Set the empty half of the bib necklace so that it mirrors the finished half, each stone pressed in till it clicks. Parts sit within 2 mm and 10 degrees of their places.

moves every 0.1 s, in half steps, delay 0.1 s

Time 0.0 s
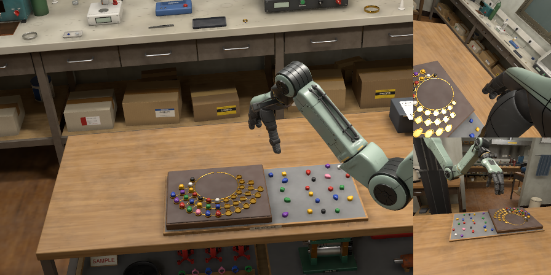C534 R526745609500600500462500593115t519487648i527625649m505626650r484626645e596735536

hold
R500506500
R500520500e500518500
R500536500e500536500
R500546500e501544498
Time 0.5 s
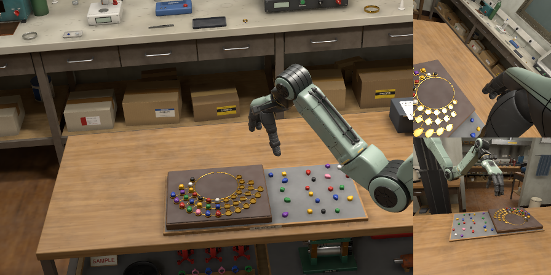C534 R526748609500600500462500593115t519487648i527625649m505626650r484626645e596737536

R500546500e501542498
R500544500e501542498
R500536500e499540502
R500520500e496530505
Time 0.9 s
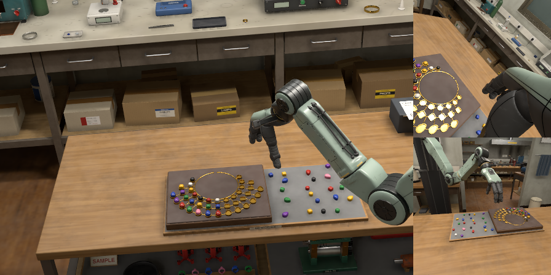C534 R526759609500600500462500593115t519487648i527625649m505626650r484626645e596747536

hold
hold
hold
hold
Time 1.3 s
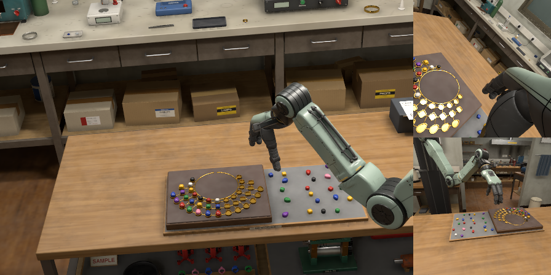C534 R526760609500600500462500593115t519487648i527625649m505626650r484626645e596750536

hold
Rm500499500
Ri497500500m500482500r500490501
Ri495500500m500452485r500456495
Ri493500499m502435458r502426464
Rm503448444r503436441
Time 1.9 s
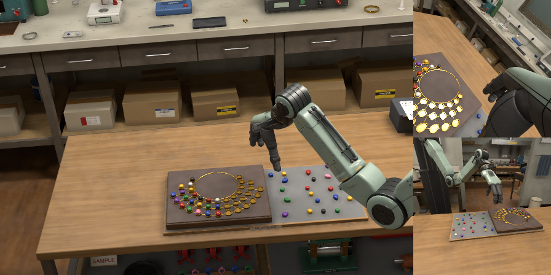C534 R526760609500600500462500593109t519487648i525625649m505605648r484611646e596750536

Rm503475456r503467445
Rr501495468
Rm500498493r500500489
Rr500500495
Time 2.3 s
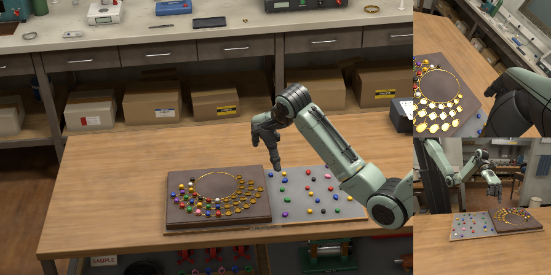C534 R526760609500600500462500593081t520487647i520621650m508553592r487548585e596750536

R500504500t500503501i500497500
R500510500t500507501i500494500
R503516500t500510501i500492500
R504518501t500511500i500494499
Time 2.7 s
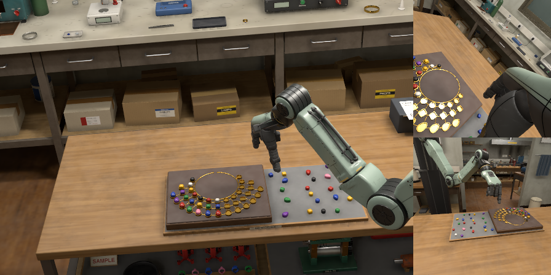C534 R526761609500600500462500593075t520490648i520616651m508552590r486548580e596751536

R507522501500502500500t500510500i500493499
R512528502500504500500t500510500i500492500
R519530503500506500500t500510500i500490496
R527528505500508500500t500510496i500489490
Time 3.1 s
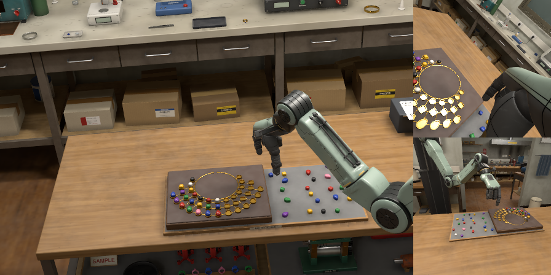C534 R528766609500600500464500593057t520503649i520607650m508552590r487548580e598753534

R535526505500510500500t500511489i501489485
R542526506500512500500t501511484i502491484
R546524507500512500500i502491490
R546520507500512500500t502506489i502491495
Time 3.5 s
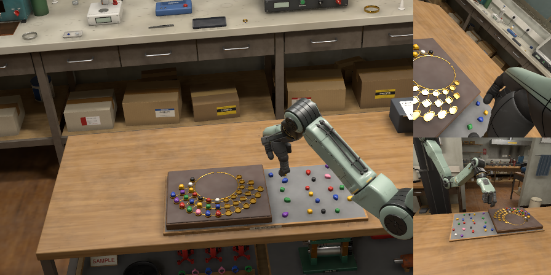C534 R535772610500600500471500596035t520518639i521591635m508552590r487548580e603756532

R546518507500512500500t501507494i501490499
R548516508500514500500t501509497i501490500
R548516508501514498500t500510499i500495500
R548516508501514498500i500496500
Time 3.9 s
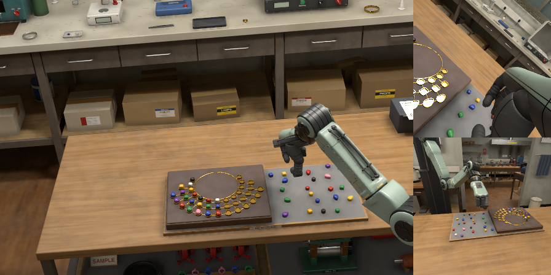C534 R545776612499600500480500598020t522526629i523580630m508552590r487548580e609759529

R547514506500514500500t500506500
R547514506500514500500t500499500i500499500
R548516508498514499500t501498500i501496499m500500499r500501498
R548514508500512500500t500499500i500499500m500501500r500500499
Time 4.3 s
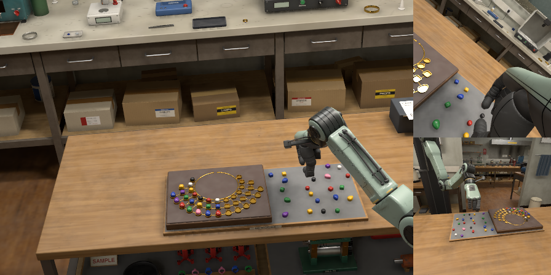C534 R556780614499600500491500600011t522534629i523576631m508552589r487548580e614762527

R548514508501512498500t500504500
R549516507500514497500r500500501
R546516507500514500500t500501499i500499499
R546520507500514500500t501502498i501496498m500500498r500500498
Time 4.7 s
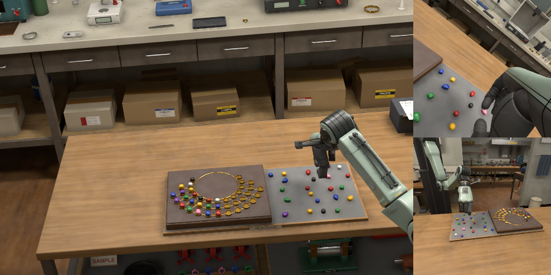C534 R567783615500600500501500600010t522535629i524575631m508553589r487548579e619763525

R543522507500512500500t500502500i500500501m500500501r500500501
R540520508500512500500t500501500i500499500m500499500r500500499
R536522504501510498500t500500501i500502501m500500501r500500501
R530524504501508498500t500500501i500501500
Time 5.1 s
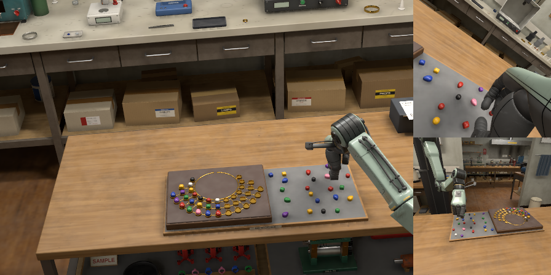C534 R576787617499600500511500599007t522537628i524574631m508552589r486548579e623765522

R523526504500506500500
R519526503498506499500
R514524502
R509522502
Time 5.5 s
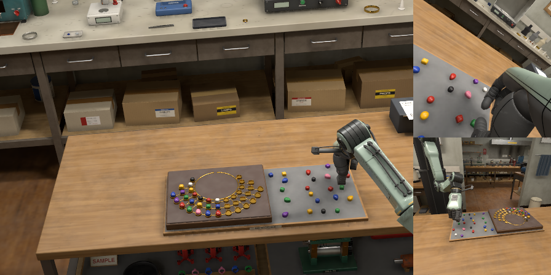C534 R582793618500600500516500599008t522537629i524575630m508553589r486548579e626766520

R504520501502502501500
R503518500
R501514498
R500510500
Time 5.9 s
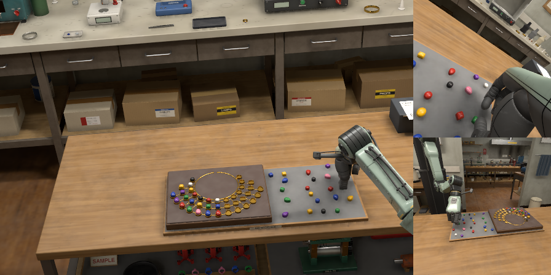C534 R583798618500600500517500598008t522537629i524575630m508553589r486548579e627766519

R500506500
hold
R500500500
hold
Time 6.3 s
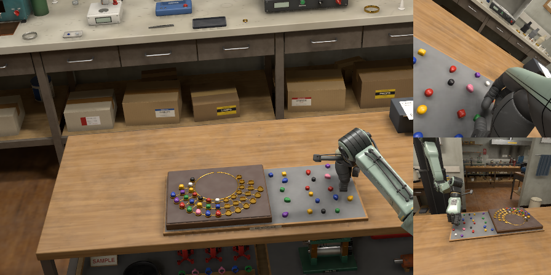C534 R583799618500600500517500598008t522537629i524575630m508553589r486548579e627766518

hold
R498502499
R498506499
R497510497i500501500
R498512499
R500512500
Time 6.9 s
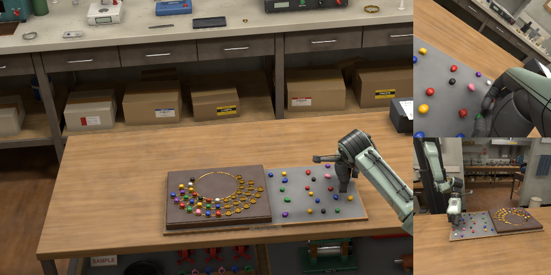C534 R583800618500600500517500598008t522537629i524575630m508553589r486548579e627766518

R500512500
R500510500
R500508500
R500506500
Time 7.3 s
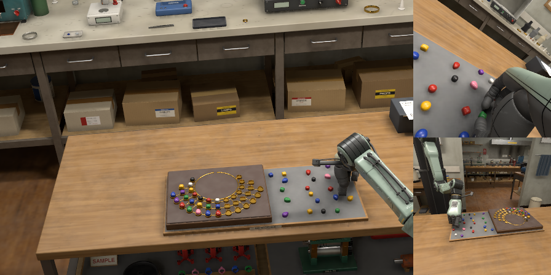C534 R583803618500600500517500598008t522537629i524576631m508553589r486548579e628767517

R500506500
R500508500
R500510500i499500501
R500500500
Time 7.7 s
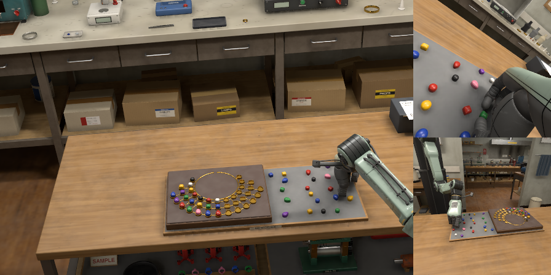C534 R583804618499600500517500598008t522537629i524576630m508553589r486548579e628767517

Ri499501501
hold
hold
hold
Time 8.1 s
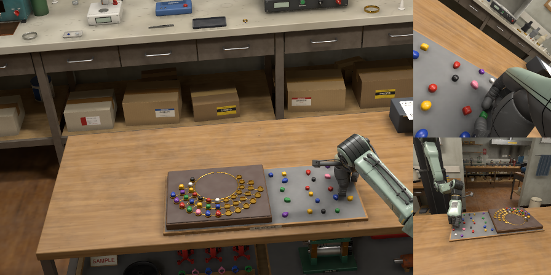C534 R583804618500600500517500598008t522537629i524575630m508553589r486548579e628767517

hold
R500496500
R500494500t500501500i500499501
R500494500t500504500i501495500
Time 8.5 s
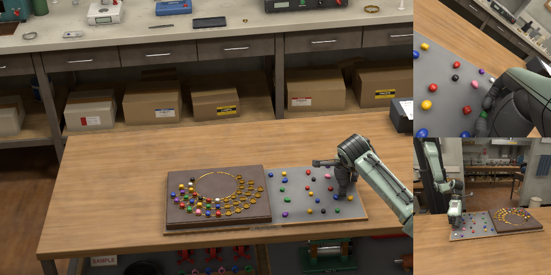C534 R583803618500600500517500598008t522537629i523576631m508553589r486548579e628767517

hold
Ri501494500
Rt500502500i501495500
Rt500502500i501495500
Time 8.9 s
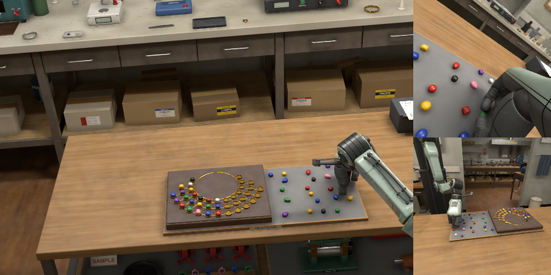C534 R583803618500600500517500598002t522541629i524571631m508553589r486548579e628767517

Rt499503500i500494500
Rt500500499i500498499
Rt500503497i500496497m500500498r500500498
Rt501504496m500500496r500500496
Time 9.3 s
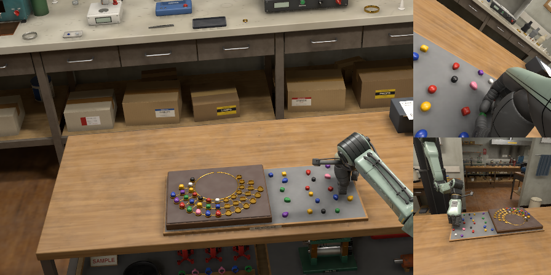C534 R583802618500600500517500598000t522541630i524568632m508553589r486548579e628767517

Rt501507497i501494497
Rt501508497i501493497m500500496r500500496
Rt501509497m500500496r500500497
Ri501492496m500500496r500500497
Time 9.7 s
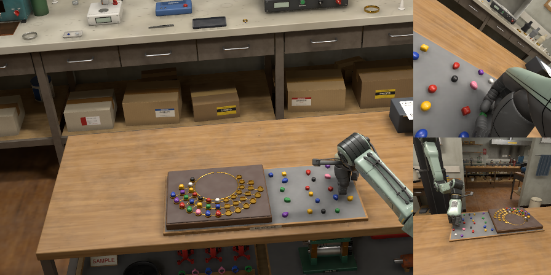C534 R583803618500600500517500598000t522541629i524567631m508553585r487548575e628767517

Rt502510496i502491495m500500496r500501497
hold
R500498500t502511495i502490495m500500496r500501497
R496490499
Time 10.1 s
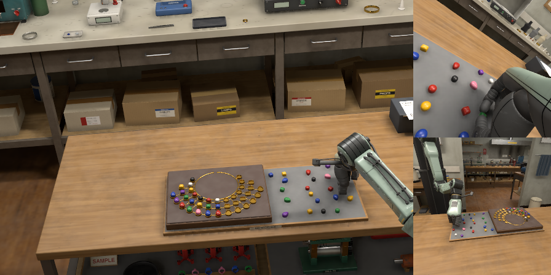C534 R583803618500600500517500598000t522541629i525568631m508553580r486549572e628767517

R488480498m500501497r500501497
R470474493500498500500
R448474488498494499500
R426478483498494499500i502490494m500500499r500501499
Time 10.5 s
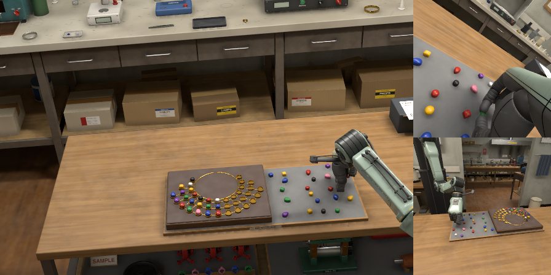C534 R580799617499600500517500599000t522541629i525567632m508554577r486550568e626766519

R411484478500494500500
R405488476500492500500
R404488477500492500500
R406488476500492500500
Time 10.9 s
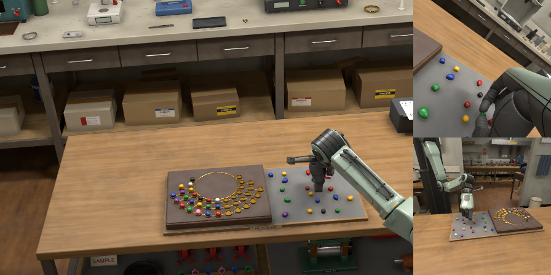C534 R561795613500600500512500599000t522541629i525567632m508554576r486551568e618764522

R406490476499492502500
R404492478499492502500
R404494478499492502500
R405494476500492503500
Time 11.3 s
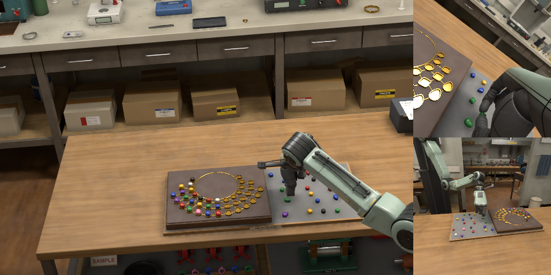C534 R540793607501600500506500600000t522541629i525567632m508554576r486551567e607759525

R405492476502492501500
R405492476500492500500
R407494477499492502500
R416498479499494502500
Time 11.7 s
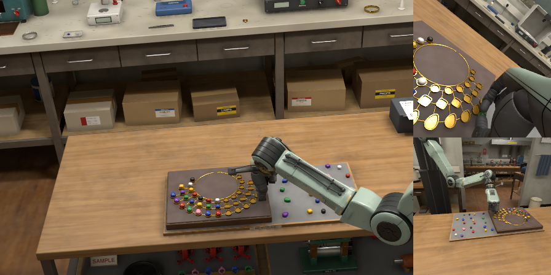C534 R519792602501600500500500600000t522541629i525567632m508554576r486551567e594753527

R426500483502494501500
R439500486502494501500
R452502489
R468506492500498503500
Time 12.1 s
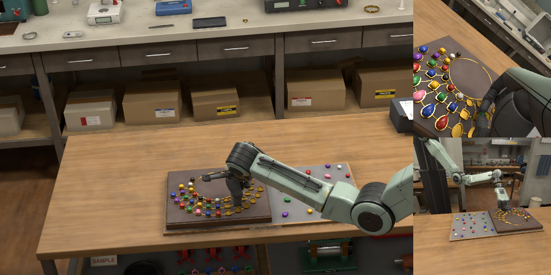C534 R502792598501600500495500600000t522541629i525567632m508554576r486551567e583746528

R481510495
R491508498499498502500
hold
hold
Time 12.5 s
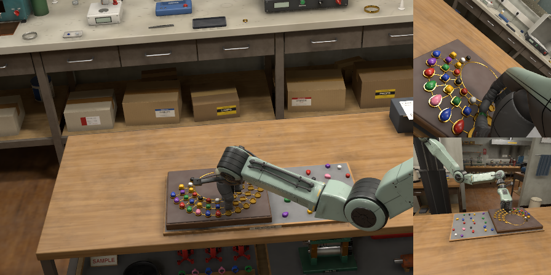C534 R497793597500600500494500600000t522541629i525567632m508554576r486551567e579743528

hold
R500502500500506500500
R499504502500512500500
R499508502
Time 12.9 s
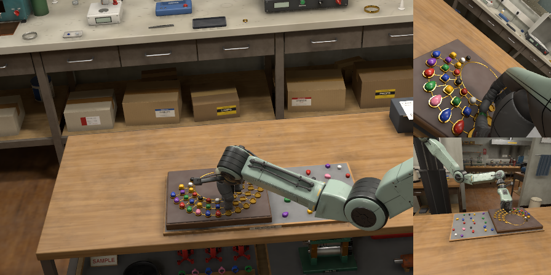C534 R497793597500600500496500600000t522541629i525567632m508554576r486551567e579743528

R500510500t501508496i501492495
R503508500t500503499i500497499
Rt500499500i500501500
R500500500
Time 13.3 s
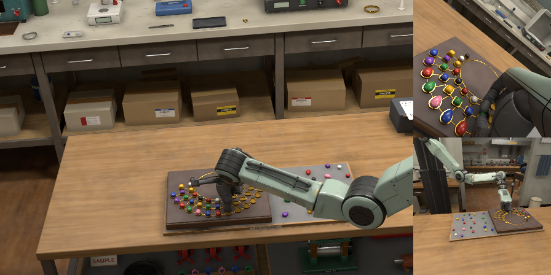C534 R497795597500600500499500600000t522541629i525567631m508554576r486551567e578742529

Rt500499500i500502500
Rt500497500i499505500m500499504r500499503
Rt500498499m500499508r500498507
Rt500500499i499503499m500498509r500497508
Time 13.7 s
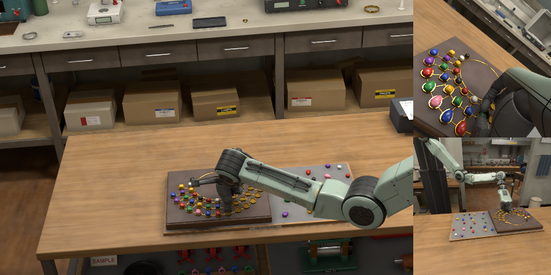C534 R497795597500600500499500600003t522540629i525570632m508553577r486551568e578742529

Rm500500507r500498508
R500492500m500500506r500499505
R500486500t500503500i500498500m500501505r500500504
R503488500t500505500i501495500
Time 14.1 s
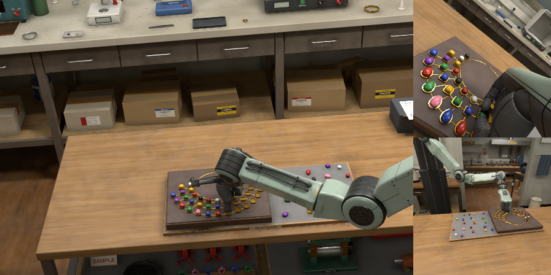C534 R497795597500600500499500600004t522540628i524573631m508552586r487548578e578742529

R506494499
R506498499t500504500i501495500
R504502498t500503500i500495500
R501504498t500503500i500495500
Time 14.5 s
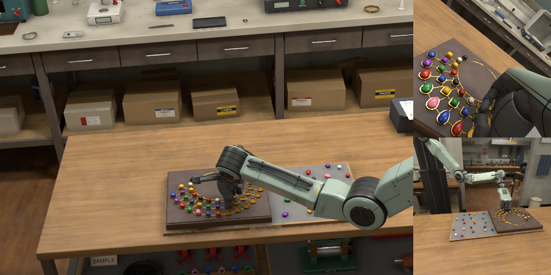C534 R497793597500600500499500600000t522544628i525568631m508553590r486548580e579742528

R500506500t500503500i500496500
R500510500t500504500
R501514498t500499500
R503518497t501502498i501497498m500500499r500500499
